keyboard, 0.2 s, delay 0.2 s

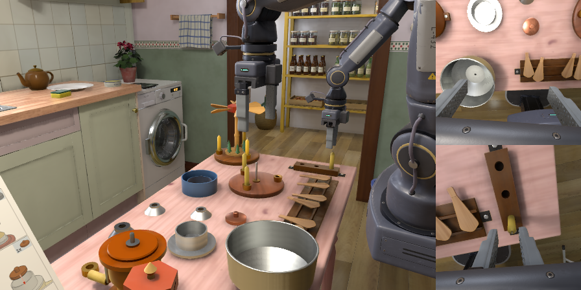R 374 372 1153, 0 100 0, 55 0 83, 28. L 80 182 736, 0 100 0, 55 0 83, 110. Base. Camera 482, 0 31 95, 100 1 0

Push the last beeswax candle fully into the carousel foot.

-
